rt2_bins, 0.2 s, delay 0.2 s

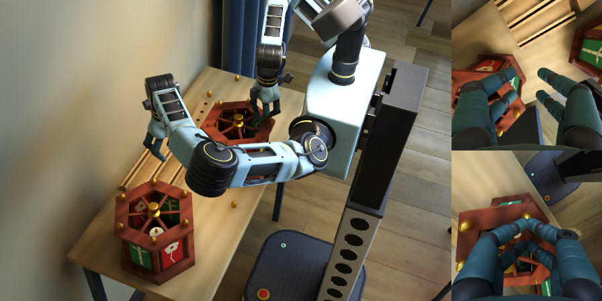R 256 -40 211, -1 -2 -100, -81 59 0, 0, tips 19 -4 130, 19 5 130, -19 6 131, -19 -6 131. L 443 240 245, 0 0 -100, -48 -88 0, 28, tips 18 22 131, 19 -22 131, -19 -22 131, -19 22 131. Base. Camera -65 1085 1285, 25 -64 -73, -92 -39 2

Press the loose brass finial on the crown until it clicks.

0 143 102 129 129 127 157 195 128 122 128 128 134 128 128 135 129 128 121 129 127 128 128 128 128 128 192 128 128 128 128 128 128 128 128 128 128 128 128 128 128 128
